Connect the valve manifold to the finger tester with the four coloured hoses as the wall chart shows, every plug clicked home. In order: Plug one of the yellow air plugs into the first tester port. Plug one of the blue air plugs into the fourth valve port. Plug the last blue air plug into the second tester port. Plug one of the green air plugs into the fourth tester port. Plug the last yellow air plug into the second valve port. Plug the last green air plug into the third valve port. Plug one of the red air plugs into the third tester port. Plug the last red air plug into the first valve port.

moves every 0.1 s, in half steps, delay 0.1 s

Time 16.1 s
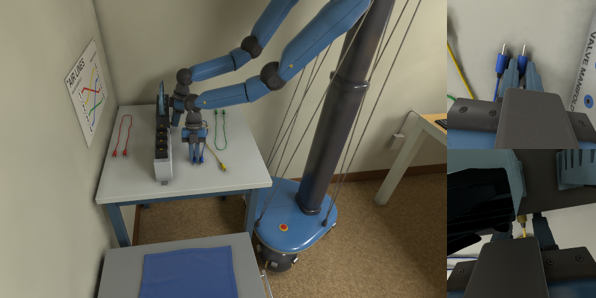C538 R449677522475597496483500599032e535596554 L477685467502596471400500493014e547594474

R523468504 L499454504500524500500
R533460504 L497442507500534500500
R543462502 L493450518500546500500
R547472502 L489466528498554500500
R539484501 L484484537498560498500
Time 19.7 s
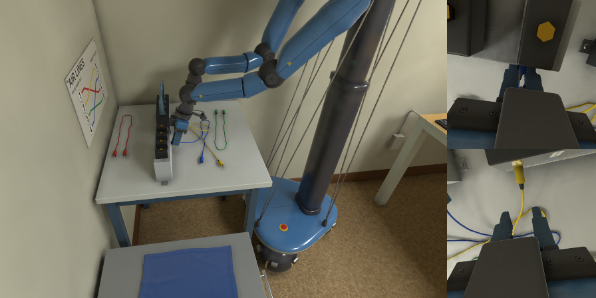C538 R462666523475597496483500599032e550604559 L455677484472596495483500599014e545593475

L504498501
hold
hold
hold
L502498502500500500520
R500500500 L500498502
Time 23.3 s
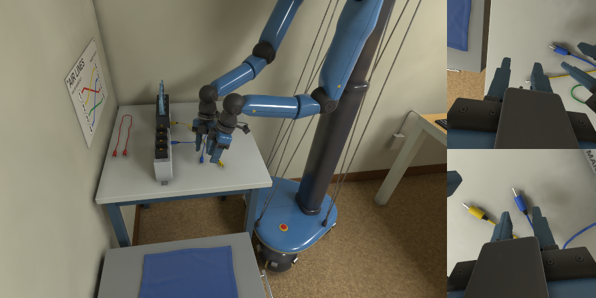C538 R486677471491596472404500530032e546597540 L496666447471596495483500599034e592610465

R498530490500502500500
R496536491500504502500
R497528492
R499514496
hold
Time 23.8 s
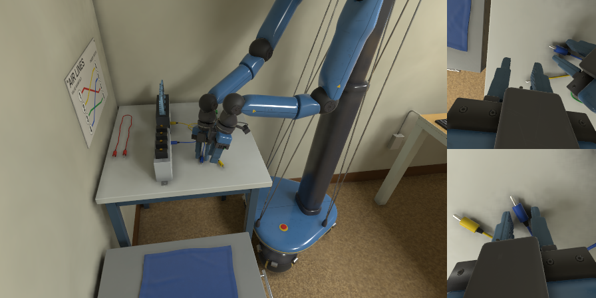C538 R485685468490596472405499532029e542593535 L496666447471596495483500599034e592610465

R502500500
R500500500500500500470
hold
hold
hold
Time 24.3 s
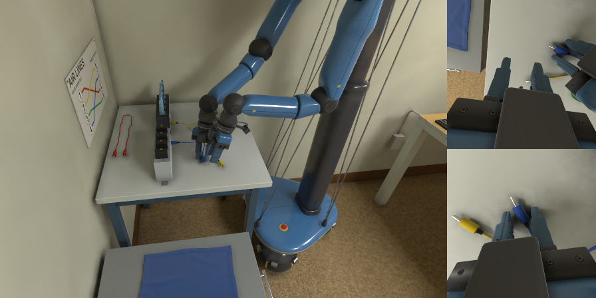C538 R485685468490596472405499532027e542592534 L496666448471596495483500599034e592610465

hold
hold
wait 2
R500488500
R500472500500504500500 L500500502500498500500
R499454506500508500500 L502500502500490500500
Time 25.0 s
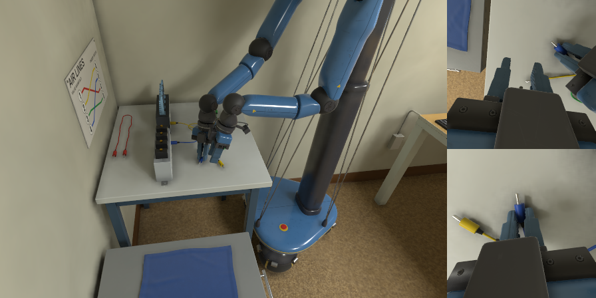C538 R485684468490596472405499532013e542593535 L496666448471596495483500599034e592610465

R497444515500510500500 L505502503500480500500
R488450537500518500500 L505504507500464500500
R481464560500526500500 L508506509500450498500
R474480580500532500500 L508506509502442498500
R468490593500538498500 L508506511502438500500
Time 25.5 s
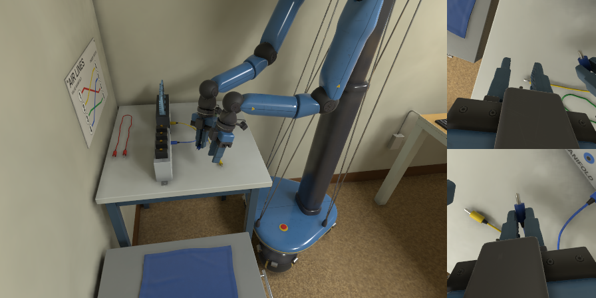C538 R483672474487595473410499543013e549600544 L497667449473596489463500593034e592610466

R467494599500540498500 L508508511500438500500
R467496599502538500500 L510508512500438498500
R469498599502538500500 L510508512502436500500
R469500599500538500500 L510508512502436500500
R467502599500538502500 L510508512502438500500
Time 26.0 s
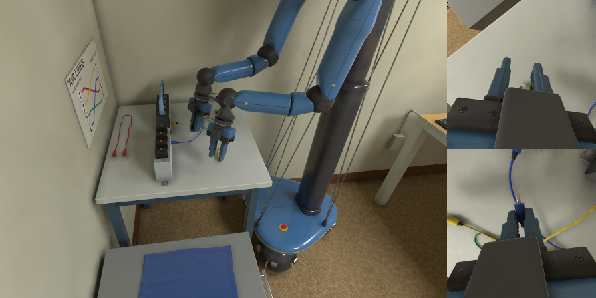C538 R474670502479596480433500574014e554605556 L500669452486596476414500551034e588610466

R467502599502538500500 L510508512502438500500
R469502597502538500500 L511508514502436500500
R468504593500538500500 L511512518502436500500
R463514576500536500500 L512518522502440500500
R457524555502532500500 L515522524502446500500
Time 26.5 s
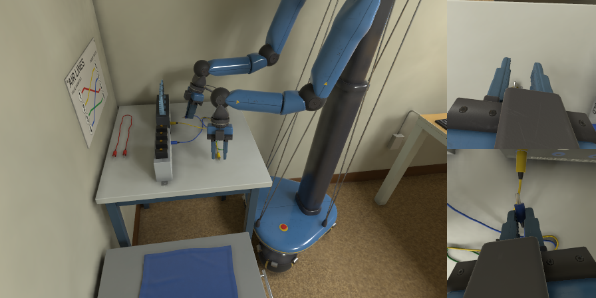C538 R465670529473596489464501593014e556607563 L503672456502596474400500493034e581609467

R452528527502524502500 L512520520500458500500
R454526504500516502500 L507516515500472500500
R467516496500508500500 L505508507
R479504496 L502502502
L502500500500500502500
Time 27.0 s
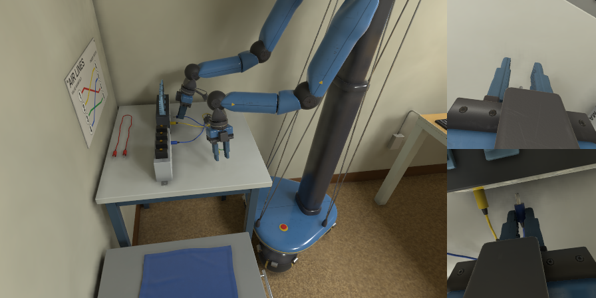C538 R453677536471596495483500599014e545603562 L505677460511597476408500461034e578608468

hold
R502500500
hold
hold
R496500499
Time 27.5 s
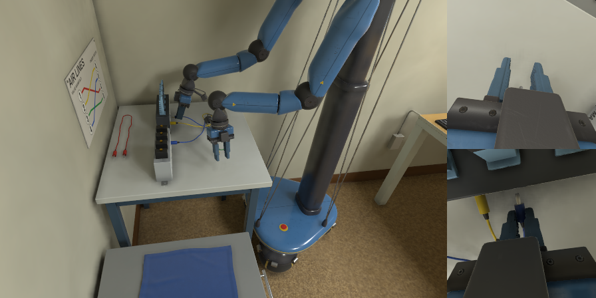C538 R452677536471596495483500599014e544602561 L505677460510597476408499461034e579608468

R489498498
R487498498
R486500499
R481498497
R477498496
